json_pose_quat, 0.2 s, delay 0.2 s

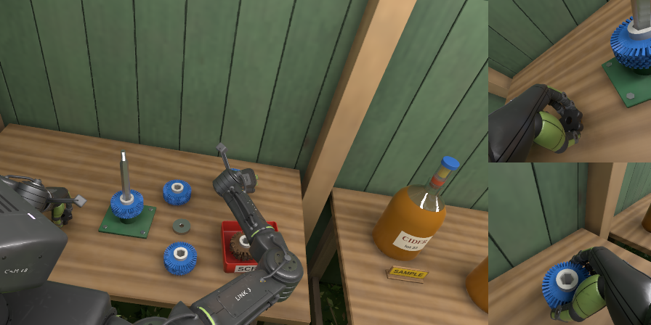R 704 -285 837, 52 35 -78, 55 -83 0, 81, tips 16 1 125, 20 97 125, 3 97 125, -13 92 122, -27 93 108. L 453 166 805, 0 0 -100, -98 -22 0, 24, tips 14 -27 124, 26 -66 126, 4 -66 125, -10 -43 56, -22 -42 51. Base. Camera -165 -291 1674, 75 -1 -66, 12 -98 15
{"right": {"position": [0.704, -0.285, 0.837], "rotation": [0.098, -0.904, -0.271, -0.316], "gripper": 0.081, "thumb": [0.016, 0.001, 0.125], "index": [0.020, 0.097, 0.125], "middle": [0.003, 0.097, 0.125], "ring": [-0.013, 0.092, 0.122], "little": [-0.027, 0.093, 0.108]}, "left": {"position": [0.453, 0.166, 0.805], "rotation": [0.000, -0.781, 0.625, 0.002], "gripper": 0.024, "thumb": [0.014, -0.027, 0.124], "index": [0.026, -0.066, 0.126], "middle": [0.004, -0.066, 0.125], "ring": [-0.010, -0.043, 0.056], "little": [-0.022, -0.042, 0.051]}, "base": [0.000, 0.000, 0.000]}

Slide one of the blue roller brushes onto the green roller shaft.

{"right": {"position": [0.675, -0.240, 0.918], "rotation": [0.128, -0.872, -0.360, -0.305], "gripper": 0.066, "thumb": [0.015, 0.048, 0.118], "index": [0.020, 0.070, 0.126], "middle": [0.004, 0.082, 0.124], "ring": [-0.012, 0.085, 0.122], "little": [-0.027, 0.094, 0.108]}, "left": {"gripper": 0.009, "thumb": [0.014, -0.049, 0.117], "index": [0.021, -0.054, 0.122], "middle": [0.006, -0.050, 0.118], "ring": [-0.011, -0.043, 0.055], "little": [-0.021, -0.041, 0.051]}}
